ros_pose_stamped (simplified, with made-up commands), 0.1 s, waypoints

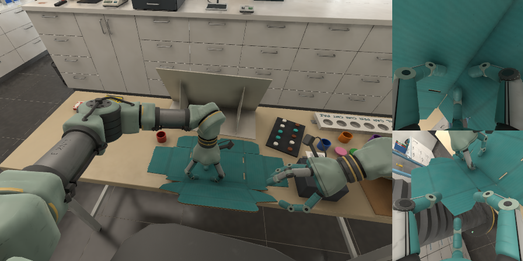R 392 -130 147, -17 81 -56, 23 -52 -82, 67, tips 0 -42 144, 36 21 143, -36 20 143. L 461 72 11, -21 -2 -98, -39 -91 10, 45, tips 0 30 133, 28 -14 134, -26 -15 133. Base. Camera 105 17 610, 68 16 -72, 23 -97 0
right_pose: {position: {x: 0.3918, y: -0.1304, z: 0.1470}, orientation: {x: -0.873, y: -0.141, z: 0.020, w: 0.467}}
right_gripper: {position: 0.0671}
right_thumb: {thumb_x: 0.0000, thumb_y: -0.0417, thumb_z: 0.1438}
right_index: {index_x: 0.0361, index_y: 0.0211, index_z: 0.1434}
right_middle: {middle_x: -0.0359, middle_y: 0.0201, middle_z: 0.1431}
left_pose: {position: {x: 0.4609, y: 0.0718, z: 0.0110}, orientation: {x: 0.973, y: -0.204, z: -0.099, w: 0.031}}
left_gripper: {position: 0.0452}
left_thumb: {thumb_x: 0.0000, thumb_y: 0.0304, thumb_z: 0.1326}
left_index: {index_x: 0.0279, index_y: -0.0140, index_z: 0.1338}
left_middle: {middle_x: -0.0262, middle_y: -0.0150, middle_z: 0.1326}
base: {forward: 0.0000, left: 0.0000, turn_left: 0.000}

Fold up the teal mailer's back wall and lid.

right_pose: {position: {x: 0.3923, y: -0.1304, z: 0.1466}, orientation: {x: -0.874, y: -0.138, z: 0.022, w: 0.466}}
right_gripper: {position: 0.0673}
right_thumb: {thumb_x: 0.0000, thumb_y: -0.0417, thumb_z: 0.1444}
right_index: {index_x: 0.0360, index_y: 0.0211, index_z: 0.1436}
right_middle: {middle_x: -0.0360, middle_y: 0.0201, middle_z: 0.1430}
left_pose: {position: {x: 0.4525, y: 0.0711, z: 0.0110}, orientation: {x: 0.973, y: -0.204, z: -0.101, w: 0.031}}
left_gripper: {position: 0.0425}
left_thumb: {thumb_x: 0.0000, thumb_y: 0.0306, thumb_z: 0.1327}
left_index: {index_x: 0.0253, index_y: -0.0127, index_z: 0.1330}
left_middle: {middle_x: -0.0237, middle_y: -0.0135, middle_z: 0.1316}
base: {forward: -0.0001, left: -0.0003, turn_left: 0.001}
